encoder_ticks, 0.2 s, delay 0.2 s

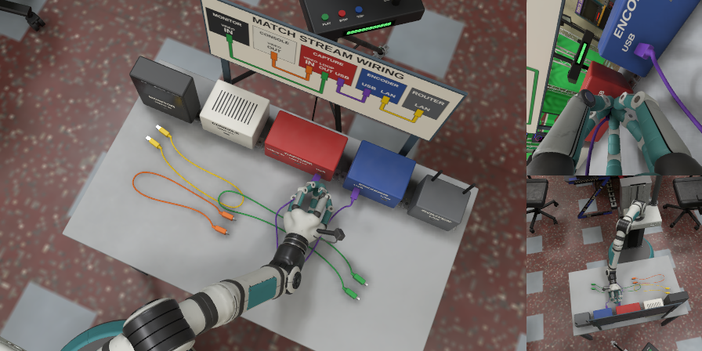R joints 33 63 83 133 51 51, 802 -307 49, 97 5 -22, -22 43 -87, 8, tips 0 -13 144, 10 -3 143, -1 6 143, -10 14 144, -12 -7 144. Torso joints 664. Base. Camera 394 -352 1403, 27 13 -95, 43 -90 0
2420,2761,2996,3565,2631,2627,8,0,-13,144,10,-3,143,-1,6,143,-10,14,144,-12,-7,144,664,0,0,2048

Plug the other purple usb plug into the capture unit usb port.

2418,2763,2991,3567,2630,2628,4,0,-13,145,11,-3,144,-1,9,144,-13,10,143,-11,-3,144,664,0,0,2048
